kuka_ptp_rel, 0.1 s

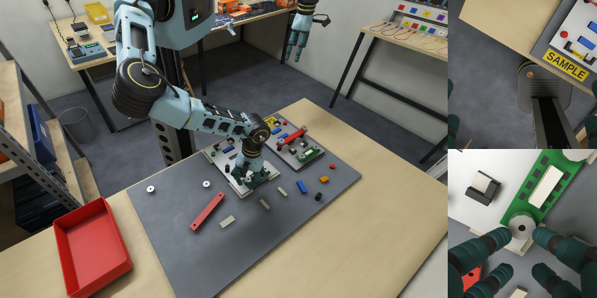R joints 66 57 -101 94 69 -63 43, 437 -317 82, 0 -9 -100, 100 2 0, 16, tips 19 -16 131, 19 16 131, -19 16 131, -19 -16 131. L joints 96 52 -97 113 -87 87 -29, 436 182 315, 0 0 -100, 0 -100 0, 112, tips 19 66 131, 19 -66 131, -19 -66 131, -19 66 131. Torso joints 867. Base. Camera 550 -733 716, -29 60 -75, 91 42 -1

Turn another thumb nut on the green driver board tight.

R: PTP_REL {A1 0.87, A2 0.13, A3 -1.14, A4 0.15, A5 0.12, A6 1.61, A7 -12.71}
R: GRIP(15.8)
